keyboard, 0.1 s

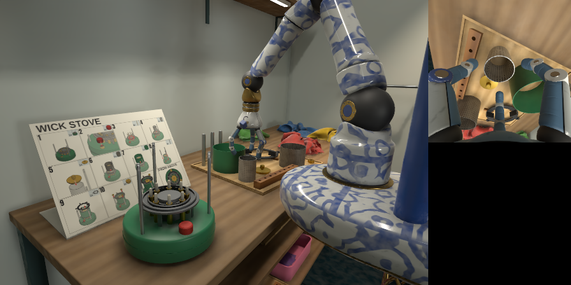R 128 275 934, -2 100 0, -62 -1 78, 85, tips 0 -51 147, 44 25 147, -44 25 147. Base. Camera 394, 0 25 97, 100 -1 0

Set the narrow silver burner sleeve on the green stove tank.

> f5 x1 thumb 0 3 0 index -2 -1 0 middle 2 -1 0
